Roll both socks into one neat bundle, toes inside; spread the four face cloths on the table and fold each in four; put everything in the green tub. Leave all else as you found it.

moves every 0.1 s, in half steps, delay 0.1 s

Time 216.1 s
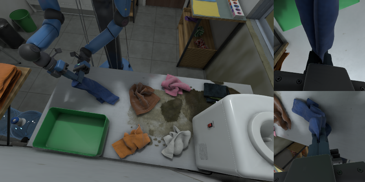C563 R417658348550587499413550502005e386618428 L419662344498500400586450498009e482621433

Re501532494 Le516536509
Re500536492 Le516540509
Re500536490 Le516542507
Re500536490 Le514540507
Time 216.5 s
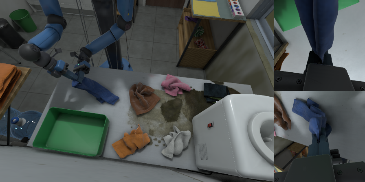C563 R417658348550587499413550502005e386625427 L419662343498500400586450498009e486629434

Re500534490 L498500500e511538506
Re500532490 Le509536504
Re500528490 Le509532504
R502500500e500522492 Le507524503
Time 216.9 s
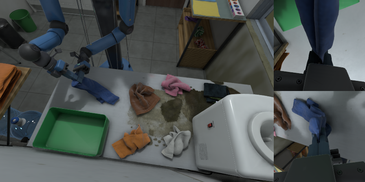C563 R417658348550587499413550502005e386632425 L419662343498500400587450498009e488637436

Re501514494 Le504518501
hold
hold
hold
